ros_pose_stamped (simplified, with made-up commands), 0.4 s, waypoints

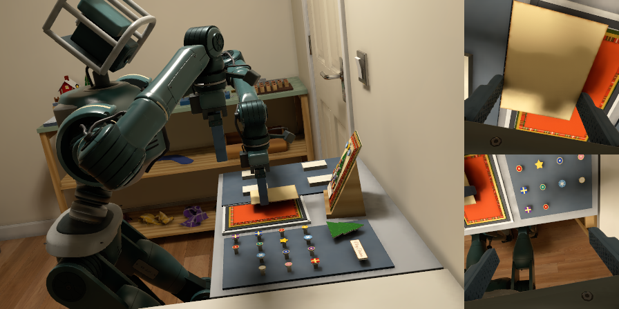R 319 -293 242, -1 2 -100, 6 -100 -2, 110. L 392 -80 42, -1 0 -100, 0 -100 0, 89. Base. Camera 388 -1293 535, -5 95 -30, 99 0 -15
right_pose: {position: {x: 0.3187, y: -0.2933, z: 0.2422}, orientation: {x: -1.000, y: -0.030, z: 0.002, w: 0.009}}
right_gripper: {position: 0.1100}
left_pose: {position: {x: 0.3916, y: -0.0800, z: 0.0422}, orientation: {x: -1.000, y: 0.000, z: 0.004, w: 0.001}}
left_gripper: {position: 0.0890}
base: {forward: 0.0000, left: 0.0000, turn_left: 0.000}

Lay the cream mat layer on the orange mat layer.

left_pose: {position: {x: 0.3772, y: -0.1122, z: 0.0340}, orientation: {x: -1.000, y: 0.000, z: 0.004, w: 0.000}}
left_gripper: {position: 0.0840}
base: {forward: -0.0001, left: 0.0002, turn_left: 0.000}
